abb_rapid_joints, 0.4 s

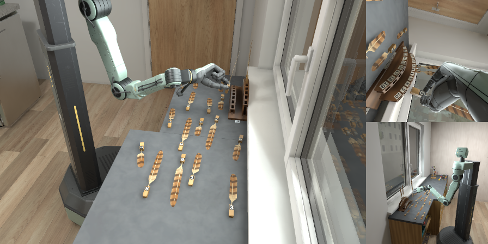R joints 62 11 111 62 -64 -112, 523 -440 930, 66 -65 -37, 75 60 28, 3, tips 19 40 148, 22 69 150, 8 54 75, -13 52 68. Torso joints 526. Base. Camera -317 -1499 1643, 41 71 -57, 87 -49 1
MoveAbsJ [61.9,10.9,111.2,61.7,-63.7,-112.3], vmax, fine, tool0;
g_MoveTo 2.6;
Set_thumb [19.2,40.2,148.3];
Set_index [21.8,69.4,150.2];
Set_middle [8.4,54.4,75.5];
Set_ring [-13.4,52.0,67.8];
Set_torso [526.0];
Set_base [0.0,0.0,0.0];

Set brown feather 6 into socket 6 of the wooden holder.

MoveAbsJ [51.0,16.8,100.7,64.1,-56.6,-127.6], vmax, fine, tool0;
g_MoveTo 0.0;
Set_thumb [21.2,56.9,143.2];
Set_index [24.5,52.4,144.2];
Set_middle [8.3,54.4,75.4];
Set_ring [-13.4,52.1,67.9];
